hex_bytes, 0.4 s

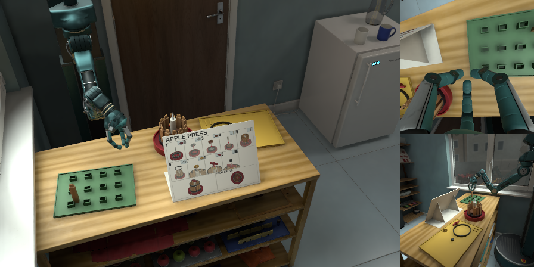R -341 1140 1247, 19 96 -21, -88 26 39, 17, tips 0 -17 152, 14 8 152, -14 8 152. Base. Camera 1344, 0 65 76, 100 1 0

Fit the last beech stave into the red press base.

BFDA5A85658B8FAA43E30800800800800800800800800800800800800
